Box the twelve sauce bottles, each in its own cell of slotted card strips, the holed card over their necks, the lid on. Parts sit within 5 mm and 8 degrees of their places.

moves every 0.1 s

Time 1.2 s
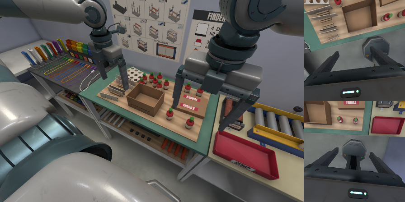C548 R532572302500600500583500444128e613514281 L456587359500600500583500444128e377507332 E534548

R500499498 L500499498
B500503500
B500510502
B501520503
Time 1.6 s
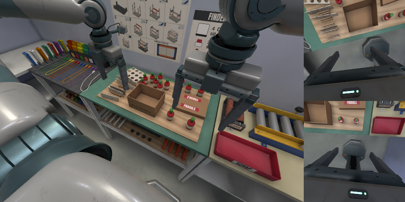C547 R531572302500600500583500444128e613514281 L456587359500600500583500444128e376508332 E534548

B502531504
B502540506
B502548508
B502554508
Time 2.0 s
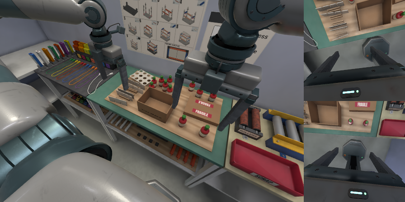C548 R532572302500600500583500444128e615514279 L456587359500600500583500444128e379508330 E534548

B502558508
B503560509
B503561510
B503561509
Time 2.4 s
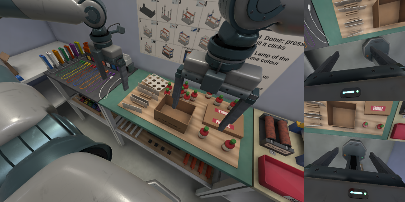C548 R532572302500600500583500444128e616514279 L456587359500600500583500444128e380508330 E534548

B502559509
R501499498 B502554508
B502548508
B502541507
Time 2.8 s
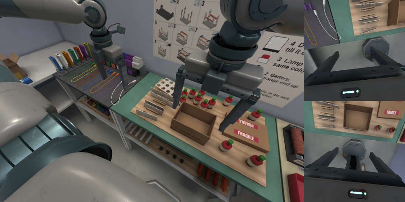C548 R532572302500600500583499444128e616514279 L457587358500600500583500444128e380507330 E534548

B501533505
B501524503
B501514502
hold
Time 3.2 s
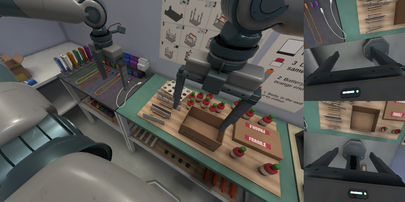C548 R533572302500600499583499444128e615514280 L457587358500600500583500444128e378507331 E534548

L502498498
hold
hold
hold
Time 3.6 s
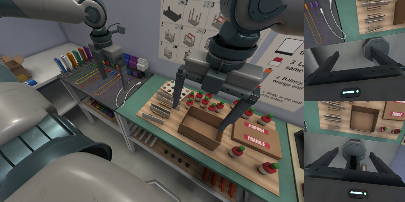C548 R532572302500600500583500444128e613514281 L456587359500600500583500444128e376507332 E534548

hold
hold
hold
E499500
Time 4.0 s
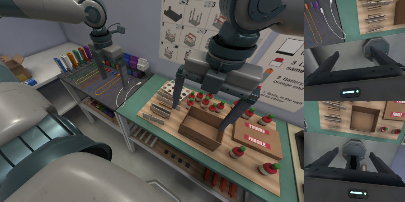C548 R532572302500600500583500444128e613514281 L456587359500600500583500444128e377507332 E534548

E486500
E458500
E425500
L500499499 E400500
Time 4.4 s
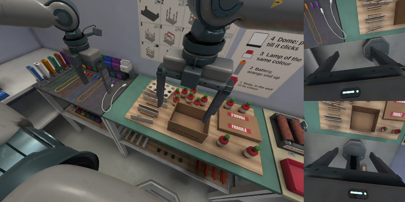C548 R517572307500600500592500462128e601514303 L432587348500600500592500462128e359508305 E522548

E394500
E408500
E440500
hold
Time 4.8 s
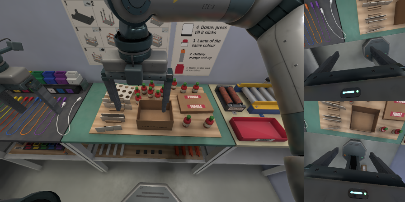C548 R489572309500600500600500497128e569514335 L395587316500600500600500498128e342508251 E501548

hold
hold
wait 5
L500499499
L498500500501500499500
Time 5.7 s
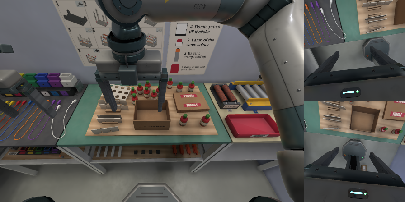C548 R488572309500600500600500500128e567514337 L393587314500600500600500500128e342508247 E500548

L496501500501500498500
L494502501501501497500e494512494
L492503502501501497500e494513494
L491504503502501497500e493515492
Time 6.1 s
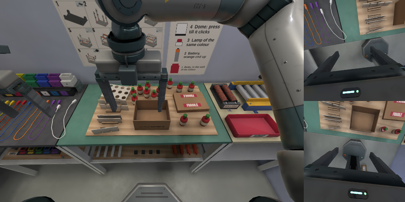C548 R488572309500600500600500500128e567514337 L391588315503600501600497499128e340511245 E500548

L490506504502501496500e492520492
L489507504502502495500e491524492
L488510505503503495500e490529492
L488512506503504494500
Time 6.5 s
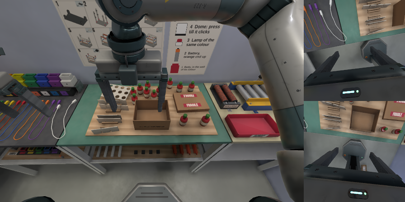C548 R488572309500600500600500500128e567514337 L387590316508600503600492497128e337519242 E500548

L489514507503504494500
L491516509503505493500
L493519510503506493500e491542499
L496521512503508493500e492545504
